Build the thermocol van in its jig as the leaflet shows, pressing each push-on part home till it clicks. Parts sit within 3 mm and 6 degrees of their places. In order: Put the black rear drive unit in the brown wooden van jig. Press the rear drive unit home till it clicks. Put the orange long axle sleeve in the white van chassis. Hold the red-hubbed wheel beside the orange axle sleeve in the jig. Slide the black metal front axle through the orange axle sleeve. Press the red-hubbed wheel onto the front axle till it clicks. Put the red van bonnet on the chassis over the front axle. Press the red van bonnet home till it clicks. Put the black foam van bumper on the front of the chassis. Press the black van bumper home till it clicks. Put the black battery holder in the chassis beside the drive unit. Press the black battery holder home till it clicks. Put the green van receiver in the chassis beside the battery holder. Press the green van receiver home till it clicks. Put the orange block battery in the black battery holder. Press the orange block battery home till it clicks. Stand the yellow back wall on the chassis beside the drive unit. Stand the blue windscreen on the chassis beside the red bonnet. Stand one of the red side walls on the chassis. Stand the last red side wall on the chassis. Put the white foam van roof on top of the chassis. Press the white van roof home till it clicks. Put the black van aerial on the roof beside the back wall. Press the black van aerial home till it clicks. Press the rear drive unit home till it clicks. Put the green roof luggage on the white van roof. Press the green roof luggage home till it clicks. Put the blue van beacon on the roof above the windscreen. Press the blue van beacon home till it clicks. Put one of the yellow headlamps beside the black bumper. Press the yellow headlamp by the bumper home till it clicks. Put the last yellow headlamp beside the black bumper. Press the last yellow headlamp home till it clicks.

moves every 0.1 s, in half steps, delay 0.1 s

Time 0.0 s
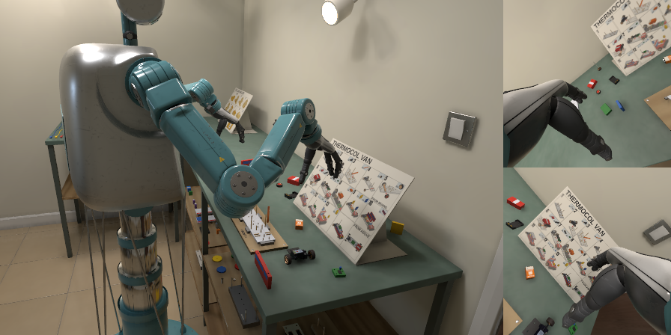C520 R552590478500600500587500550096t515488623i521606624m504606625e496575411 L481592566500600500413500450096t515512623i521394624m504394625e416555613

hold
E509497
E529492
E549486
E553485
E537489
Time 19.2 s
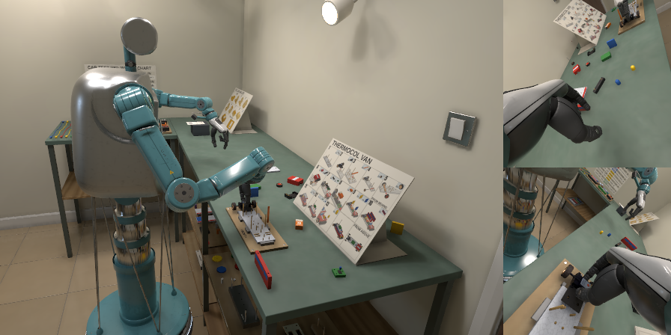C520 R499641530500600496467504594008t515531624i515563625m506545562e453608474 L464623653500600500411500545025t515481624i515426626m506456574e375572686

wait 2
Rt500504499i500496499
Rt500499500i500501500
hold
Rt500498500i500502500
Rt500498500i500502500
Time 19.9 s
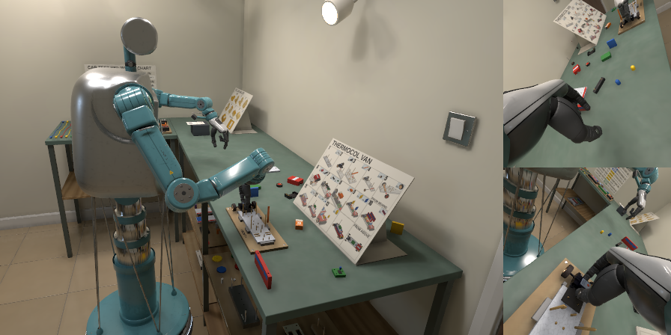C520 R499641530500600496467504594010t515530624i515564625m506545562e453608474 L464623653500600500411500545025t515481624i515426626m506456574e375572686

Rt500497500i500502500
Ri500502500m500499502
Rm500499506
Rt500499500i500501500m500500507
Rm500500508
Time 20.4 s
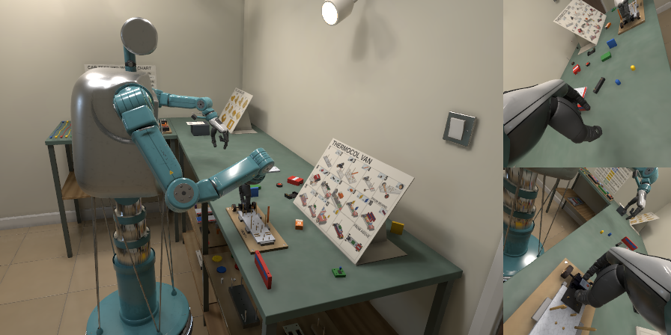C520 R499641530500600496467504594014t515527624i515567625m506544567e453608474 L464623653500600500411500545025t515481624i515426626m506456574e375572686

R500492500
R500480500m500499504
R504468489502500501500m500500502
R511462470m500500502e512480472
R519482454504500499500e508476460
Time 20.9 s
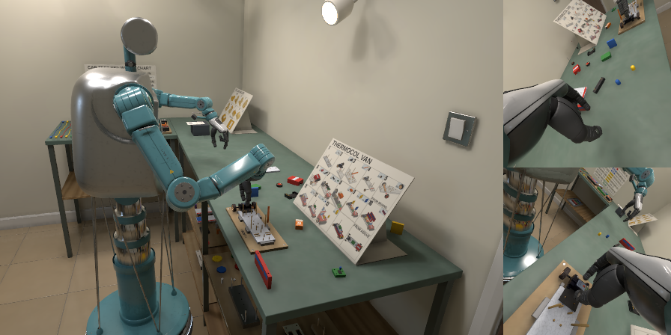C520 R500635527500600497467503594014t515526624i515568625m507543573e455606471 L464623653500600500411500545025t515481624i515426626m506456574e375573686

R523514442504500499500
R517534453504502501500
R508536477
R502526494
hold
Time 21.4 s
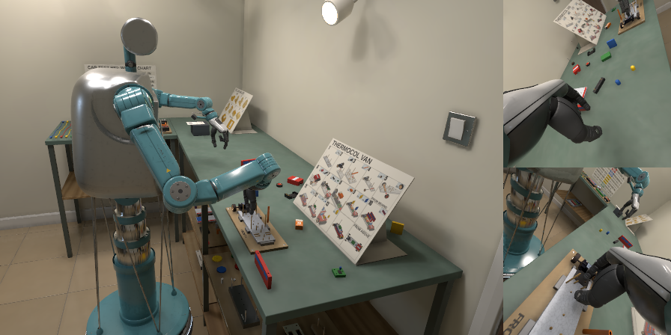C520 R503641518499600500468500595014t515526624i515568625m507543574e453604466 L464623653500600500411500545025t515481624i515426626m506456574e375573686

R500502500501500498500
hold
hold
R500504500
R500510500
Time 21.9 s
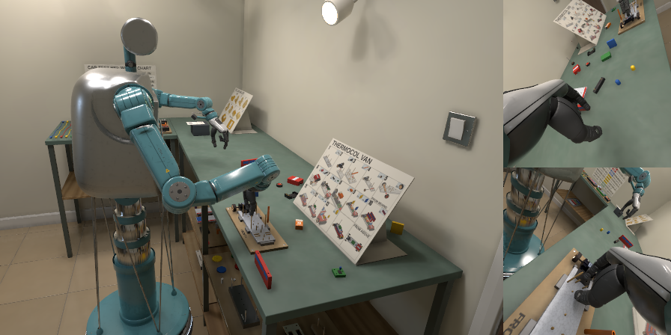C520 R503641518500600500468500595014t515526624i515567625m507543574e452604466 L464623653500600500411500545025t515481624i515426626m506456574e375573686

R500514500
R501516498i499501500
R501516498
R501516498497500501500i499502501
R501518498i499503501
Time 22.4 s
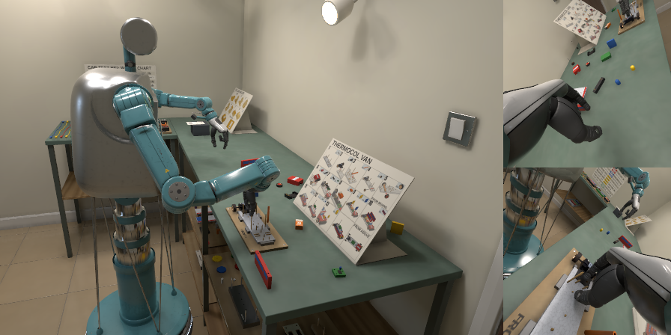C520 R503642519500600501467499595013t515526624i515566625m507544574e452604466 L464623653500600500411500545025t515481624i515426626m506456574e375573686

hold
hold
Ri499504501
hold
Ri499505502
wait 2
R503498499500500500500i499504501
R503484499498500499500t500501500i500499500
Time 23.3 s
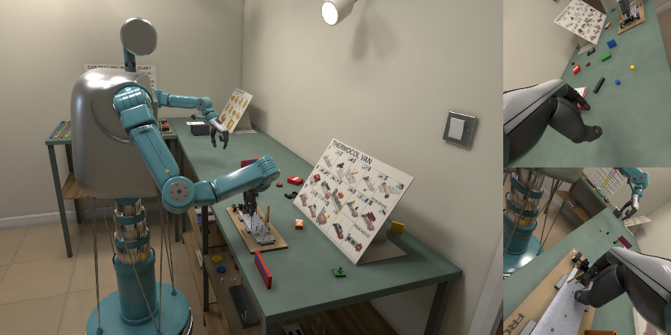C520 R503641518499600502467498594015t515526624i515569626m507544574e453604466 L464623653500600500411500545025t515481624i515426626m506456574e375573686

R500470500497504497500t501506499i501493498m500500499
R498466499498514493500t501510498i502488497m500500497 L500500500
R499470497502526488500t500501500i500498500m500500501
R503474497503532486500t500499500i500501500m500500501
R505476498503532486500t500501500i500499500m499500500
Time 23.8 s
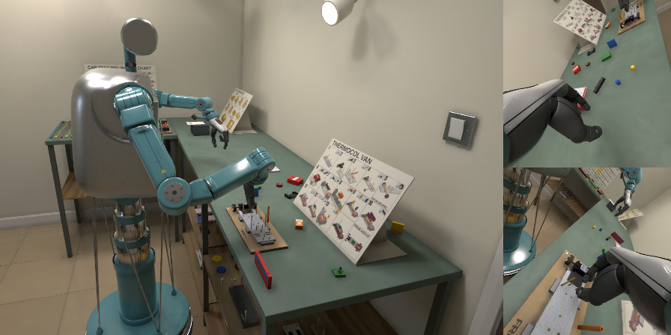C520 R504634518508600501483500599007t515531623i516562625m507543574e448604462 L464623653500600500411500545025t515481624i515426626m506456574e375573686

R509476499501532485500t500498501i500502501m500500501
R511478498502532484500i499502501
R512480496500532483500m500500501
R514482496499532485500
R516484497497532484500
